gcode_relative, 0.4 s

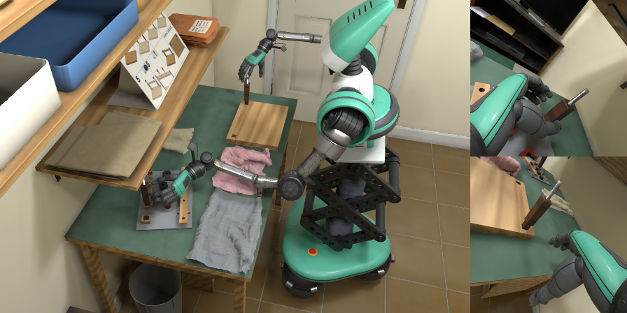R 509 -385 86, 10 16 -98, 50 84 18, 96, tips 15 -12 123, 21 104 125, 4 107 125, -12 107 121, -28 104 102. L 688 457 104, 93 28 -25, 29 -96 -1, 47, tips 15 -16 125, 21 -78 126, 4 -78 125, -12 -78 121, -28 -80 109. Base. Camera 133 1469 1286, 18 -72 -67, -97 -25 0

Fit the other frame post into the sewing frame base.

T2 G91 G1 X20.1 Y5.5 Z-1.4 A0.0 B0.0 C0.0 S46.5
